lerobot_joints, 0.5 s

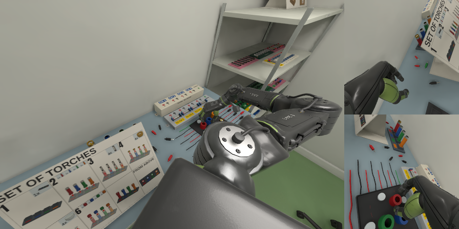R joints 97 128 -115 86 -53 60 98, 144 -616 82, 0 2 -100, 91 41 1, 36, tips 15 21 124, 23 72 125, 6 72 125, -10 40 66, -22 39 60. L joints 97 48 -97 84 113 -56 -31, 556 193 231, 0 0 -100, -50 87 0, 13, tips 15 -27 124, 15 -66 125, 7 -44 74, -10 -40 66, -21 -39 60. Torso joints 469. Base. Head -59 44. Camera 63 -72 622, 37 -62 -70, -86 -51 0
{"right_j1.pos": 96.6, "right_j2.pos": 128.2, "right_j3.pos": -115.0, "right_j4.pos": 85.9, "right_j5.pos": -53.0, "right_j6.pos": 60.0, "right_j7.pos": 97.9, "right_grip.pos": 37, "right_thumb_x.pos": 14.9, "right_thumb_y.pos": 21.5, "right_thumb_z.pos": 124.5, "right_index_x.pos": 23.4, "right_index_y.pos": 71.6, "right_index_z.pos": 125.2, "right_middle_x.pos": 6.5, "right_middle_y.pos": 72.4, "right_middle_z.pos": 125.5, "right_ring_x.pos": -10.2, "right_ring_y.pos": 39.8, "right_ring_z.pos": 65.7, "right_little_x.pos": -21.6, "right_little_y.pos": 39.3, "right_little_z.pos": 59.9, "left_j1.pos": 96.8, "left_j2.pos": 48.4, "left_j3.pos": -96.9, "left_j4.pos": 83.5, "left_j5.pos": 112.8, "left_j6.pos": -55.7, "left_j7.pos": -31.0, "left_grip.pos": 13, "left_thumb_x.pos": 15.1, "left_thumb_y.pos": -27.1, "left_thumb_z.pos": 124.4, "left_index_x.pos": 15.2, "left_index_y.pos": -66.2, "left_index_z.pos": 125.5, "left_middle_x.pos": 6.6, "left_middle_y.pos": -43.6, "left_middle_z.pos": 74.3, "left_ring_x.pos": -9.9, "left_ring_y.pos": -39.8, "left_ring_z.pos": 65.7, "left_little_x.pos": -21.2, "left_little_y.pos": -39.1, "left_little_z.pos": 59.7, "t1.pos": 469.2, "forward.pos": 0.0, "left.pos": 0.0, "turn_left.pos": 0.0, "pan.pos": -59.1, "tilt.pos": 44.1}

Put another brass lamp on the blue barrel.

{"right_j1.pos": 102.8, "right_j2.pos": 128.9, "right_j3.pos": -119.3, "right_j4.pos": 66.4, "right_j5.pos": -49.6, "right_j6.pos": 62.9, "right_j7.pos": 92.0, "right_grip.pos": 37, "right_thumb_x.pos": 15.1, "right_thumb_y.pos": 21.3, "right_thumb_z.pos": 124.5, "right_index_x.pos": 23.4, "right_index_y.pos": 72.2, "right_index_z.pos": 125.1, "right_middle_x.pos": 6.4, "right_middle_y.pos": 73.0, "right_middle_z.pos": 125.5, "right_ring_x.pos": -10.2, "right_ring_y.pos": 39.8, "right_ring_z.pos": 65.5, "right_little_x.pos": -20.8, "right_little_y.pos": 39.0, "right_little_z.pos": 59.3, "left_j1.pos": 96.8, "left_j2.pos": 48.5, "left_j3.pos": -96.9, "left_j4.pos": 83.5, "left_j5.pos": 112.8, "left_j6.pos": -55.7, "left_j7.pos": -31.1, "left_grip.pos": 13, "left_thumb_x.pos": 15.5, "left_thumb_y.pos": -27.3, "left_thumb_z.pos": 124.4, "left_index_x.pos": 14.7, "left_index_y.pos": -65.7, "left_index_z.pos": 125.3, "left_middle_x.pos": 6.5, "left_middle_y.pos": -43.7, "left_middle_z.pos": 74.3, "left_ring_x.pos": -10.0, "left_ring_y.pos": -39.9, "left_ring_z.pos": 65.7, "left_little_x.pos": -20.9, "left_little_y.pos": -39.0, "left_little_z.pos": 59.7, "t1.pos": 469.9, "forward.pos": 0.0, "left.pos": 0.0, "turn_left.pos": 0.0, "pan.pos": -59.0, "tilt.pos": 44.1}
